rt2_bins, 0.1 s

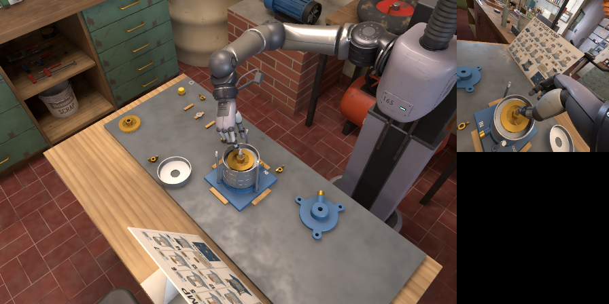R 526 -213 1059, -16 34 -93, 88 47 2, 16, tips 13 19 105, 13 60 105, 6 37 62, -9 34 55. Base. Camera 937 213 1755, -41 -47 -78, -73 68 -3

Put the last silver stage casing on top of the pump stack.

0 127 129 129 128 128 128 204 128 128 128 128 128 128 128 128 128 128 128 128 131 122 128
